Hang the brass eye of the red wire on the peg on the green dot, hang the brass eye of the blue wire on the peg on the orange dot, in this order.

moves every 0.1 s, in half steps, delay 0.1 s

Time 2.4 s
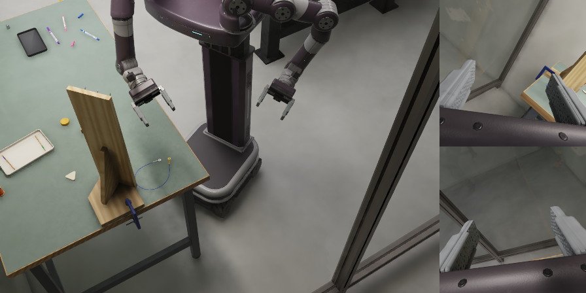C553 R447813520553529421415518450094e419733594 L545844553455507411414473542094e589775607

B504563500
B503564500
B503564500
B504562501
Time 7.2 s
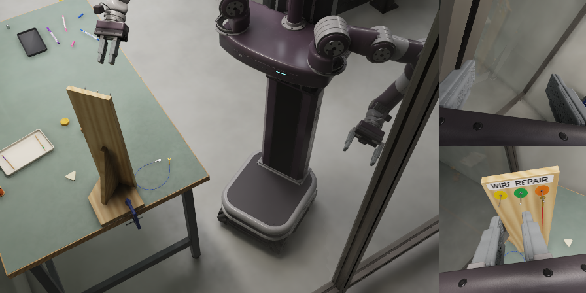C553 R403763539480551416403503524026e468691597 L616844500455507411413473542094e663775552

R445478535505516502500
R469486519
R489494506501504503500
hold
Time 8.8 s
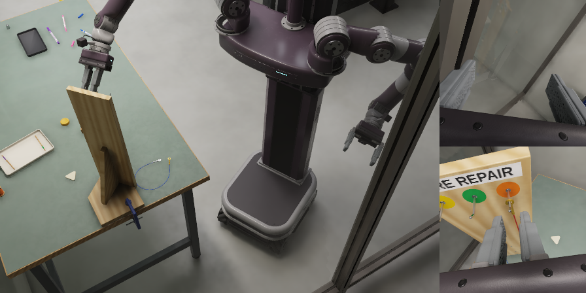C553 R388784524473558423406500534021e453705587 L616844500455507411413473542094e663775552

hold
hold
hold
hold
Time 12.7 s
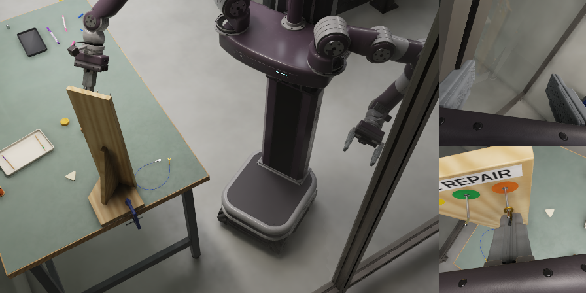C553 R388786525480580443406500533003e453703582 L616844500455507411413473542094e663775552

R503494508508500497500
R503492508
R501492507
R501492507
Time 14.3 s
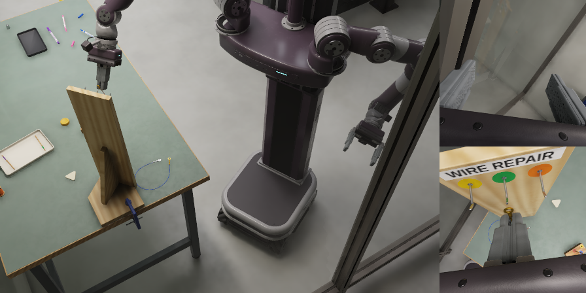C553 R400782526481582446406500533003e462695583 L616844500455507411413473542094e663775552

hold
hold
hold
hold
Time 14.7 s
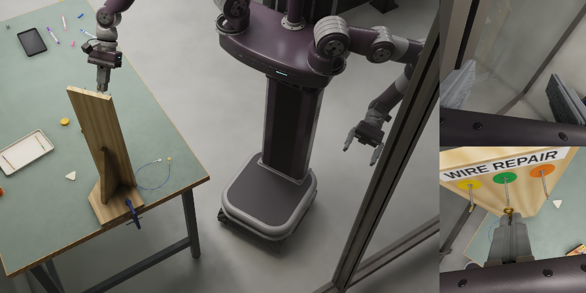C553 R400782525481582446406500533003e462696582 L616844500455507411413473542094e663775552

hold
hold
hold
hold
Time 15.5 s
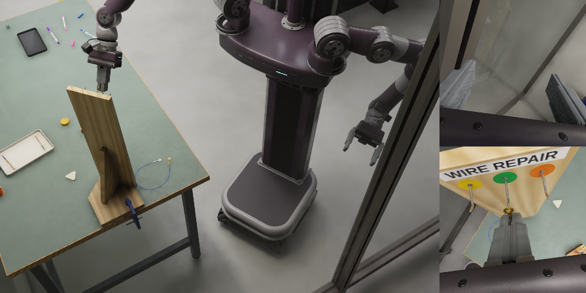C553 R400782525481582446406500533003e462696582 L616844500455507411413473542094e663775552

hold
hold
hold
hold
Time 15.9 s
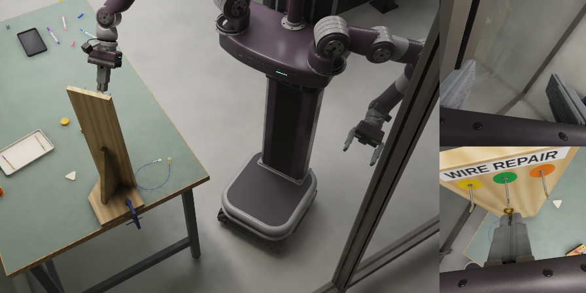C553 R400782525481582446406500533003e462696582 L616844500455507411413473542094e663775552

hold
hold
hold
R499502497
R498504495
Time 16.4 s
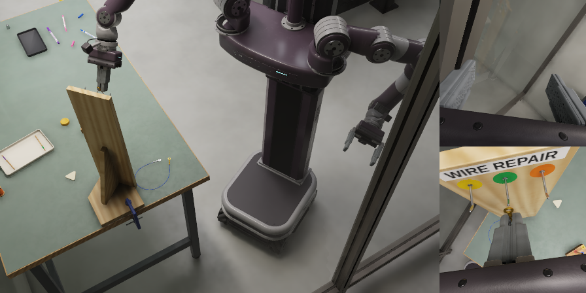C553 R400782525481582446406500533003e462696582 L616844500455507411413473542094e663775552

R497506492499502502500
R496504494
R497504497
R497506497
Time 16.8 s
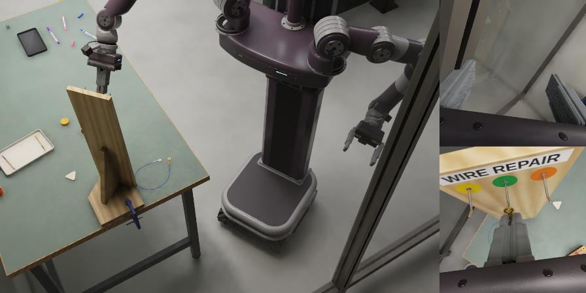C553 R400784523480582446406499534003e461696581 L616844500455507411413473542094e663775552

R498506495
R498506495498500499500
R498506495496500500500
R496506494493500501500
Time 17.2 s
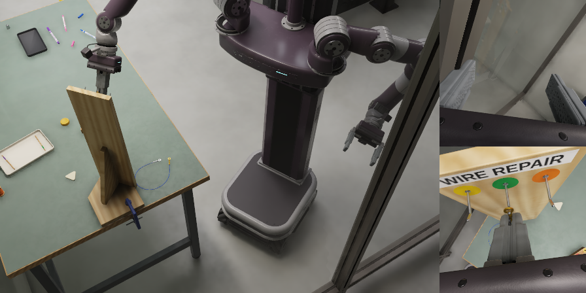C553 R399785522480581445406500534003e460697580 L616844500455507411413473542094e663775552

R495504491492500503500
R495502491489500504500
R496500489489500504500
R496500489489500504500
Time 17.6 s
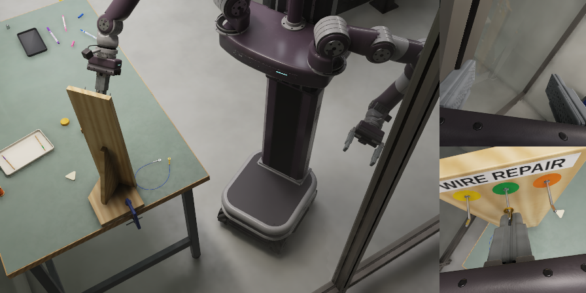C553 R398786520478577440406500534003e460699580 L616844500455507411413473542094e663775552

R495500491492500503500
R495500496495500502500
hold
hold
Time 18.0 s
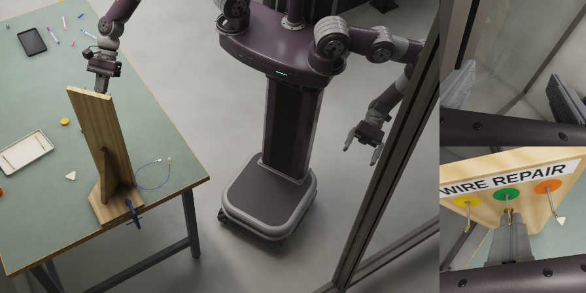C553 R398786518477573436406500534003e459701580 L616844500455507411413473542094e663775552

hold
hold
hold
hold
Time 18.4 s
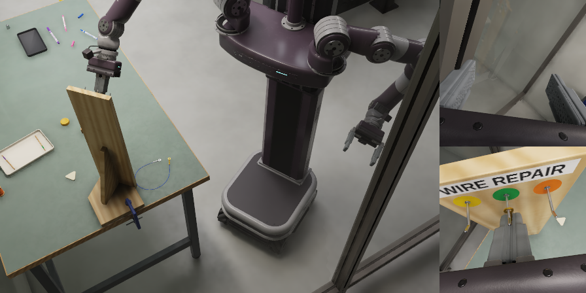C553 R398786518477573436406500534003e459701580 L616844500455507411413473542094e663775552

hold
hold
hold
hold
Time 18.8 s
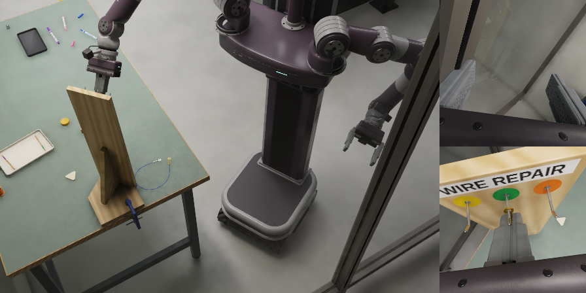C553 R398786518477573436406500534003e459701580 L616844500455507411413473542094e663775552

hold
hold
hold
hold
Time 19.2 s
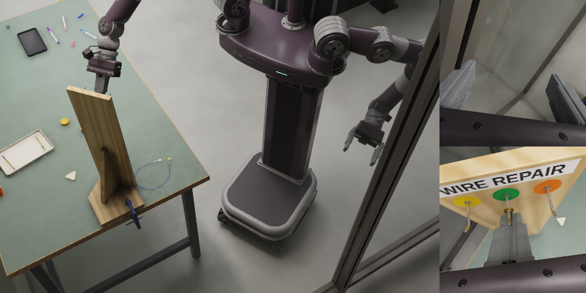C553 R398786518477573436406500534003e459701580 L616844500455507411413473542094e663775552

hold
hold
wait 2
R500498500500500500520
hold
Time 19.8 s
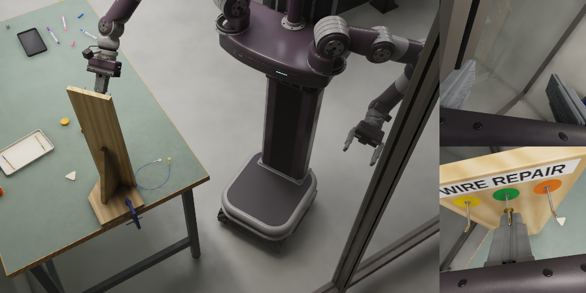C553 R398786518477573436406500534005e459701580 L616844500455507411413473542094e663775552

hold
hold
hold
R501496507
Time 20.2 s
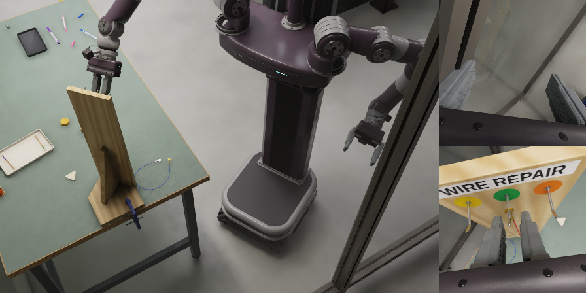C553 R398786518477573436406500534023e459700580 L616844500455507411413473542094e663775552

R505492513
R510482526496500500500
R512468541490500502517
R516450551484500506500
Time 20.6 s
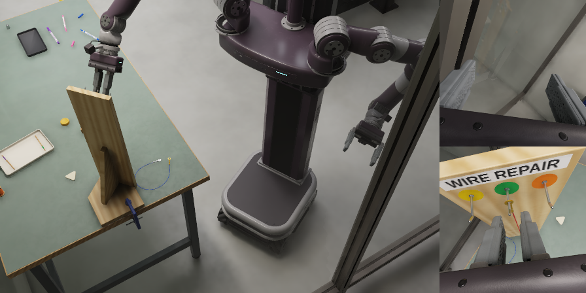C553 R399783522476572435406500534025e461699583 L616844500455507411413473542094e663775552

R519430555479498508500e537460549
R520420557475498506500
R519424555475500506500
R511452534484500506500
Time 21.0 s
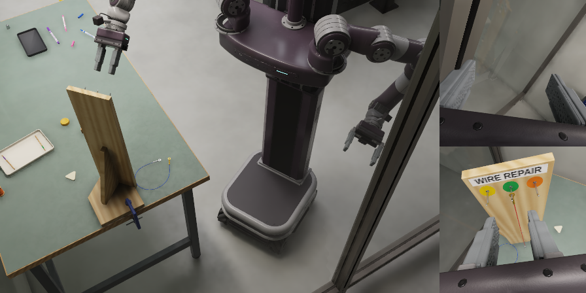C553 R404768535472558424406500534040e469691593 L616844500455507411413473542094e663775552

R502482510
hold
hold
hold
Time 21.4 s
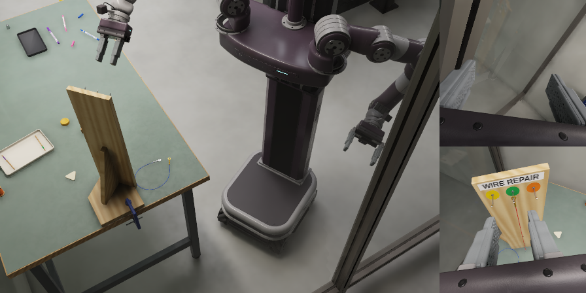C553 R405764537471554421406499534040e473688596 L616844500455507411413473542094e663775552

hold
hold
R499498502
hold
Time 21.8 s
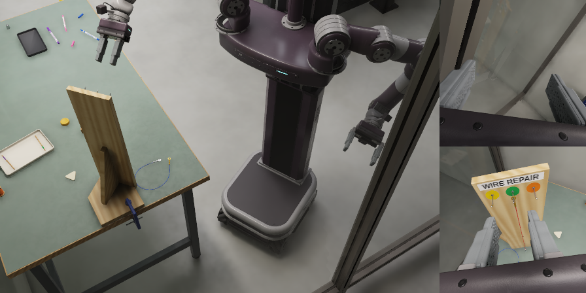C553 R405764537471554421406500534040e473688596 L616844500455507411413473542094e663775552

R497500501
hold
hold
R504512502499506493500
R507526503498512486500
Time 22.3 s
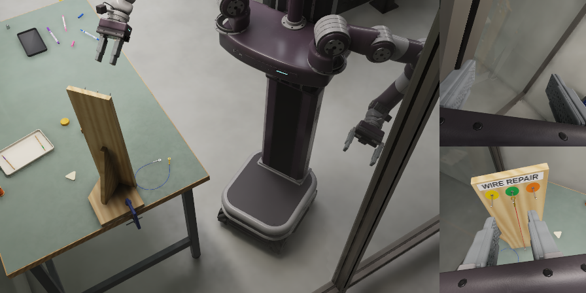C553 R405764538471554421406500535040e473688597 L616844500455507411413473542094e663775552

R509536504498518479500
R511546505498522475500
R513550506496524474500
R513550506496526474500
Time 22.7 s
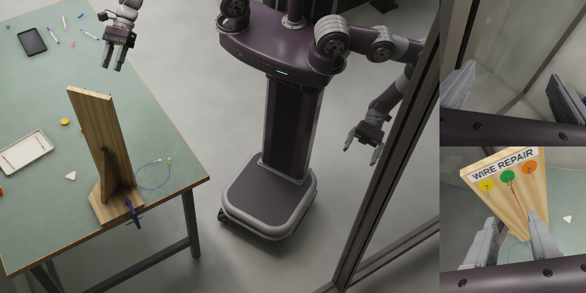C553 R407773539469558424414516548040e472690596 L616844500455507411413473542094e663775552

R515550507496526474500
R514550508497526472500
R514552508499526473500
R513550506498524475500
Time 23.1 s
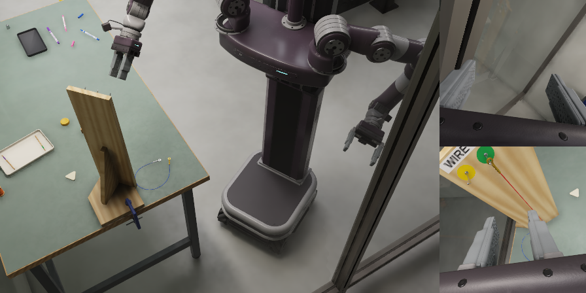C553 R411784540467562429430534563040e470693594 L616844500455507411413473542094e663775552

R515550507496524474500
R515550507497526472500
R515550507497526472500
R515550507498524475500
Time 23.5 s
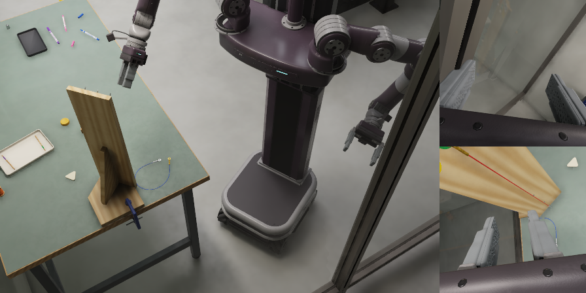C553 R414795541467567434452548573040e466696591 L616844500455507411413473542094e663775552

R515550507498524475500
R515550507496526474500
R515550505496526474500
R515550505497524472500
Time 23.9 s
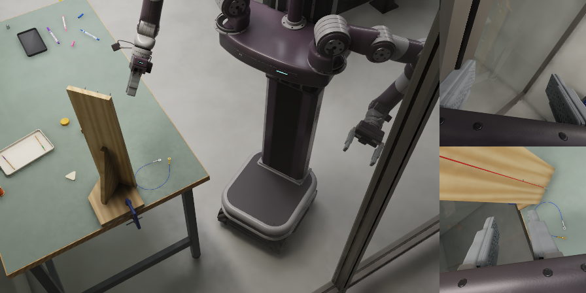C553 R417807543468572438477558579040e462701589 L616844500455507411413473542094e663775552

R516550507497524472500
R516548507498526475500
R515548507498526475500
R515550507496524474500
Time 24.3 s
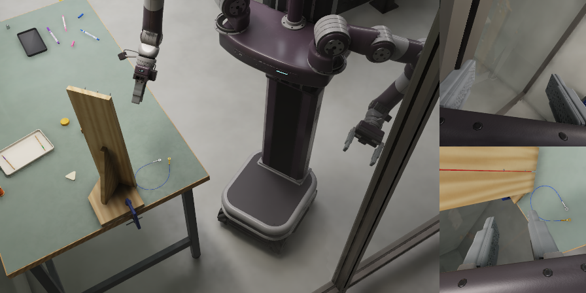C553 R421818544472577442505561579040e458707586 L616844500455507411413473542094e663775552

R517550506496524474500
R517548506497526472500
R515548505497526472500
R515548507498524475500
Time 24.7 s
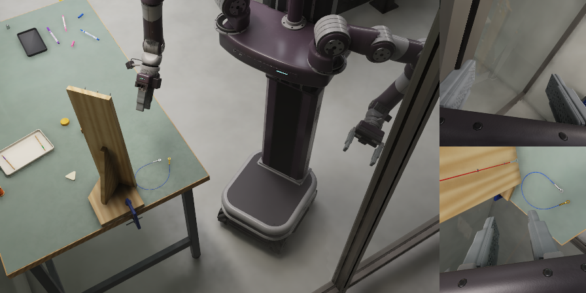C553 R425829545477580445533560573040e453714583 L616844500455507411413473542094e663775552

R516548507498524475500
R517548506496526474500
R517548506496526474500
R517548506496524474500
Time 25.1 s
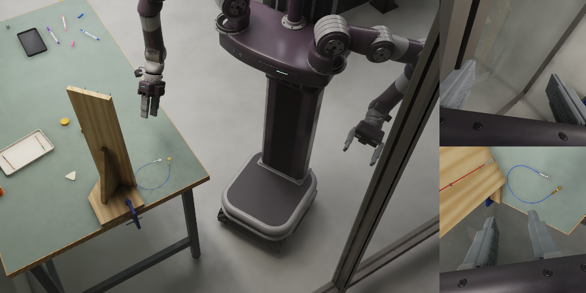C553 R429840546483583446557553563040e448723581 L616844500455507411413473542094e663775552

R517548506497524472500
R517548506499524473500
R517548506498524475500
R517548506496526474500
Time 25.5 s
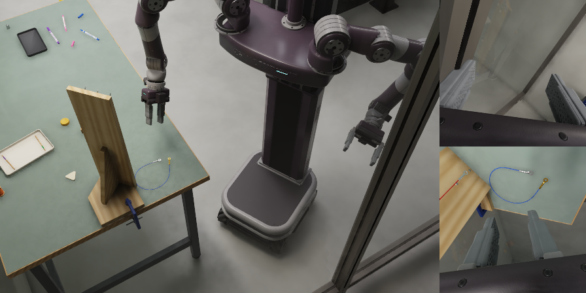C553 R433851547490584447577540549040e443732580 L616844500455507411413473542094e663775552

R515548505496526474500
R517548506496524474500
R517548506496526474500
R517546506498526475500
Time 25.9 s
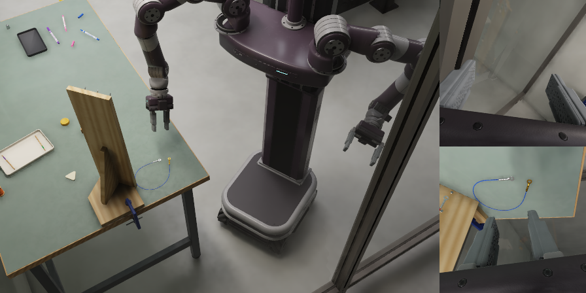C553 R437862548497584445592524532040e439743580 L616844500455507411413473542094e663775552

R517546506499524473500
R515544505496524474500
R512538503496520479500
R510528502498514484500
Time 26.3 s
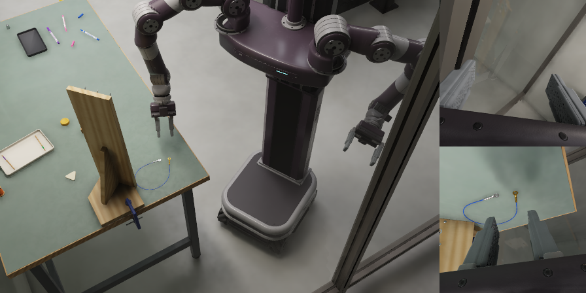C553 R440873549503582443599505513040e436754581 L616844500455507411413473542094e663775552

R505514502499508493500
hold
hold
hold
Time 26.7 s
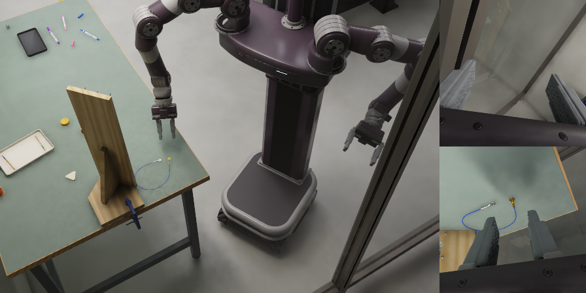C553 R441875549504582443600500508040e436759582 L616844500455507411413473542094e663775552

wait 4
R503512475500500500481
R502524451
R502528442
R501528444
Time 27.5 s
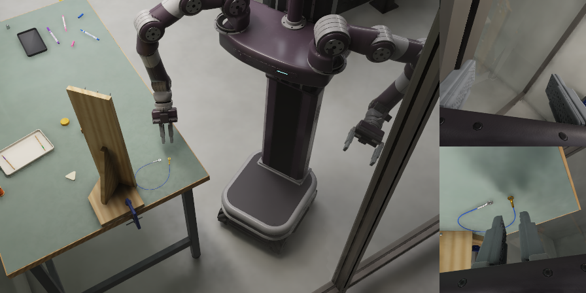C553 R442878544505582443600500508021e438762577 L616844500455507411413473542094e663775552

R503530444
R503530449
R501532468500502500500
R500534485
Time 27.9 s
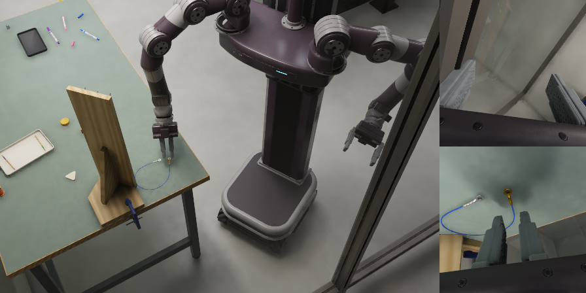C553 R442885531505582443600500508021e443768567 L616844500455507411413473542094e663775552

R498528495
R497522501
R499516502
R499512502
